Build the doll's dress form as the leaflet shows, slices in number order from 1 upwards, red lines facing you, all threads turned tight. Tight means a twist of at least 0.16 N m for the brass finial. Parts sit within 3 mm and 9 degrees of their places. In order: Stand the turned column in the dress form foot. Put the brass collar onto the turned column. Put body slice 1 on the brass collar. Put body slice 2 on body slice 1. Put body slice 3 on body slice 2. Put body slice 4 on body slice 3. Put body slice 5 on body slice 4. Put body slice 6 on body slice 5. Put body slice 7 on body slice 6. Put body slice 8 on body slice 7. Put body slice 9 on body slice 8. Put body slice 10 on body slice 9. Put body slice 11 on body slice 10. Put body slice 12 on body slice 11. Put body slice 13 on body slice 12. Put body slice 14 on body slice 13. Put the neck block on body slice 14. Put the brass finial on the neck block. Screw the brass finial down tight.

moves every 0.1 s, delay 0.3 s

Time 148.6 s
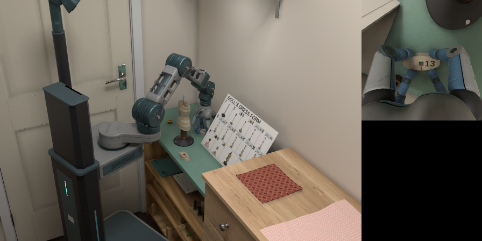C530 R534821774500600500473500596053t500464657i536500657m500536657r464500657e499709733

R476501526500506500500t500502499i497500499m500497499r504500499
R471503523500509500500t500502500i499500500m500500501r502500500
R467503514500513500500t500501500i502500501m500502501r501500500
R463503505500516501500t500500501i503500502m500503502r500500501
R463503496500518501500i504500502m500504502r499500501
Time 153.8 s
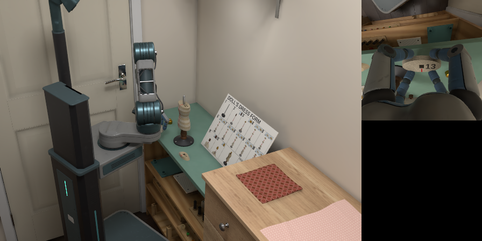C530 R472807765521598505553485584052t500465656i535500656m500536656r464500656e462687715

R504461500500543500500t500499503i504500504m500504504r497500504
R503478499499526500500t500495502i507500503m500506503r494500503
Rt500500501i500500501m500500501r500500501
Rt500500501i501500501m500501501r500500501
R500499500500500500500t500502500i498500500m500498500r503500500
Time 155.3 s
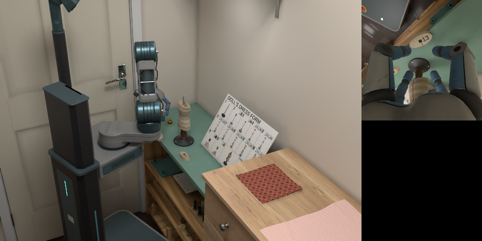C530 R473799763521598497576486564070t500455658i545500658m500544658r456500658e462686714

R499516499501492500500
hold
hold
R500500499
hold
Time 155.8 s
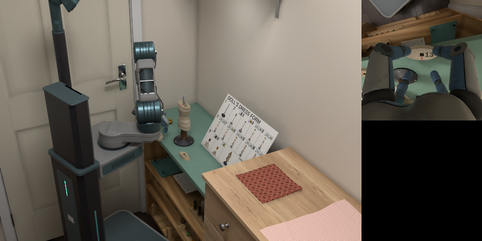C530 R472814762521598505550485585070t500455658i545500658m500545658r455500658e461689721

R500504500
R500511500
R500517500
R500519500
R500517500
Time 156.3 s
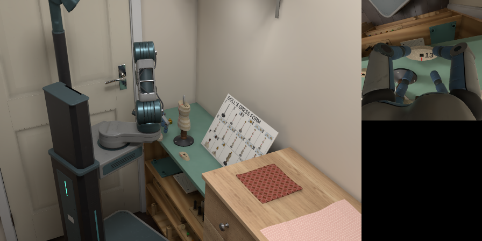C530 R472815762521598505550485585070t500455658i545500658m500545658r455500658e461690722

R500513500
R500508500
hold
hold
R500500500
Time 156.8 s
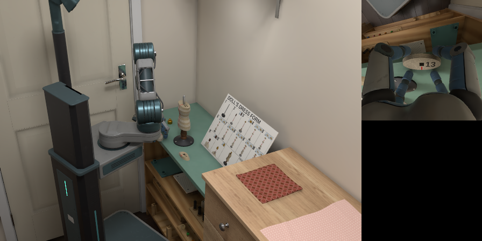C530 R472823762521598505550485585070t500455658i545500658m500545658r455500658e460694729

hold
Rt500506500i495500500m500495500r506500500
R500501500t500513500i488500500m500487500r513500500
R500501500500499501500t500513500i488500500m500487500r513500500
Rt500506500i494500500m500494500r507500499
Rt500502499i497500499m500495498r506500498
Rt500505497i492500497m500490496r511500496
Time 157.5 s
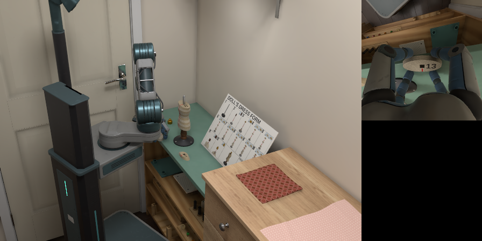C530 R473823762521598505550485585054t500465658i537500658m500538659r460500659e460694729

Rt500509496i488500495m500485495r516500495
Ri487500496m500485495r516500495
Ri488500496
hold
hold
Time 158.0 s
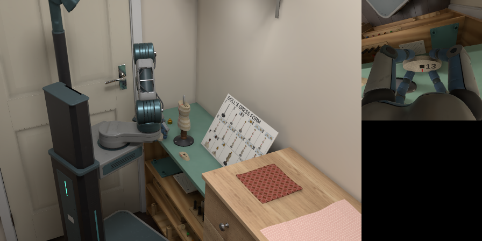C530 R473823762521598505550485585053t500466657i536500657m500538658r461500658e460694729

hold
R499503500500500499500e497504499
R499503500500500497500e494504501
R499503500501500497500
R499503500500499497500
R499503500500499498500
hold
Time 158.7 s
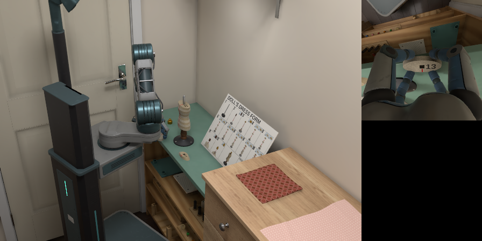C530 R472823762524597506549482585052t500466657i536500657m500538658r461500658e458695729

R500503500500500500500
hold
hold
R499503500500500498500
R499504500500500496500
R499504500500500496500i489501496m499485495r515501495
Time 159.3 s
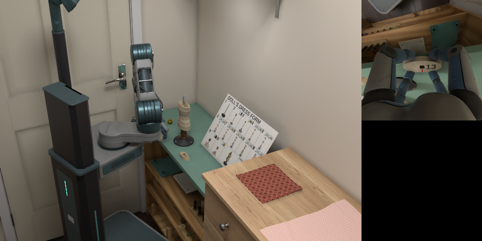C530 R472824762525596507549481585052t500466657i536500657m500538658r461500658e457695729

Ri489501496m499485495r515501495
hold
Rt500503500i495500499m500494499r506500499
hold
R501501500499500503500t500503500i495500499m500495500r503500500
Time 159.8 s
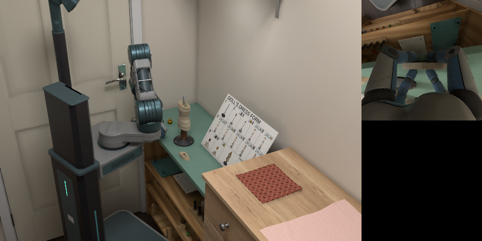C530 R472824762530595507548478585034t500474655i527500654m500526654r474500654e454696731

R501500500498500507500i494500499m500495499r504500500
R502499500498500510500t500503500i494500499m500494499
R502498500497500510500t500501500i495500499m500496499r502500500
R502498500497500510500t500499501i500500501m500501501r498500501
R502497500497500511500t500497501i503500501m500504502r496500502
